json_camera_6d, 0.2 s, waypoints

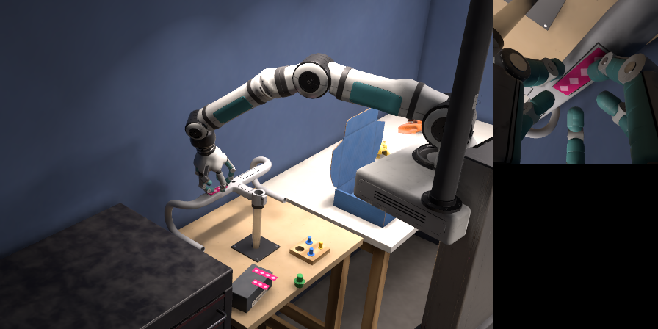R -95 61 2016, 19 71 68, -51 -51 69, 44, tips 0 -30 146, 28 -7 147, 18 25 146, -18 24 147, -29 -9 147. Base. Camera 1251, 4 -88 -47
{"arm": {"position": [-0.095, 0.061, 2.016], "rotation": [-0.836, 0.480, -0.267, -0.515, -0.514, 0.687], "gripper": 0.044, "thumb": [0.000, -0.030, 0.146], "index": [0.028, -0.007, 0.147], "middle": [0.018, 0.025, 0.146], "ring": [-0.018, 0.024, 0.147], "little": [-0.029, -0.009, 0.147]}, "base": [0.000, 0.000, 0.000]}

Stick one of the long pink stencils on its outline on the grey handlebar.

{"arm": {"position": [-0.100, 0.062, 2.009], "rotation": [-0.838, 0.475, -0.270, -0.513, -0.515, 0.686], "gripper": 0.044, "thumb": [0.000, -0.030, 0.146], "index": [0.051, -0.014, 0.152], "middle": [0.018, 0.025, 0.146], "ring": [-0.018, 0.024, 0.146], "little": [-0.029, -0.009, 0.147]}, "base": [-0.001, 0.001, 0.000]}
